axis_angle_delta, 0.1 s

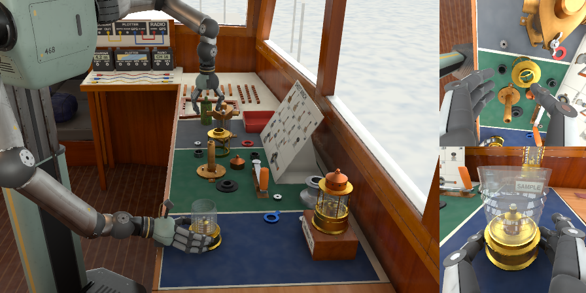R 573 -4 33, 75 61 -26, 65 -75 10, 88, tips 0 -54 145, 23 74 147, 0 52 146, -23 49 146. L 312 517 197, -1 1 -100, 83 56 0, 63, tips 0 41 145, 23 -40 147, 0 -40 147, -23 -40 147. Base. Camera 1066 -860 810, -40 80 -45, 89 45 0

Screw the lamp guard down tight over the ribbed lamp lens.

right position: 0.1 0.0 0.0; rotation: 0.78 0.58 -0.22 0.2; gripper: 7.3; thumb: 0.0 2.1 -0.1; index: 0.0 -0.1 0.0; middle: 0.0 -1.3 0.0; ring: 0.0 -1.7 -0.1
left position: 3.4 0.4 -2.9; rotation: 0.00 0.01 1.00 14.0; gripper: 7.4; thumb: 0.0 0.6 0.0; index: 0.0 -0.5 0.0; middle: 0.0 -0.5 0.0; ring: 0.0 -0.5 0.0
base: 0.0 0.0 0.0
